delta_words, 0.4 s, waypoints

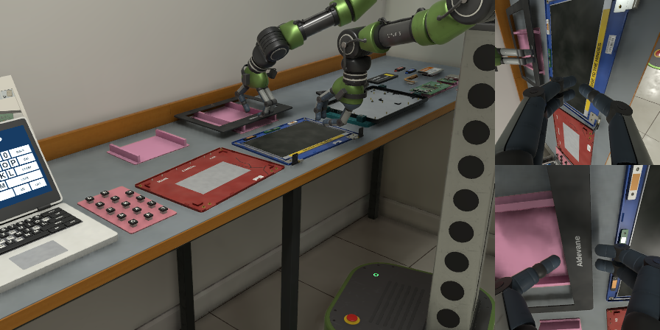R 19 570 1732, 0 100 0, 72 0 -69, 46, tips 0 -32 130, 12 31 130, -12 31 130. L 204 516 1532, -45 76 46, 54 64 -55, 4, tips 0 11 146, 12 -10 147, -12 -10 147. Base. Camera 605, 0 39 92, 100 1 0

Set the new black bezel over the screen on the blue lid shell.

R left 1 down 14 tipaway 0 open 1t500500500i500500500m500500500 L right 0 close 1t500500500i500501499m500500500 B500500500
